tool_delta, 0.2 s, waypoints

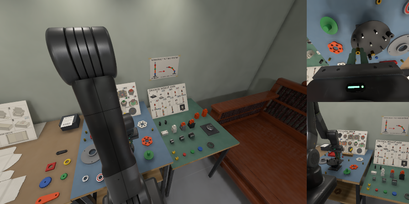R -146 618 437, -7 98 20, -94 0 -33, 13. Base. Camera 740, 0 58 81, 100 0 0

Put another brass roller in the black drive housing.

R499501505500500500487 B500500500
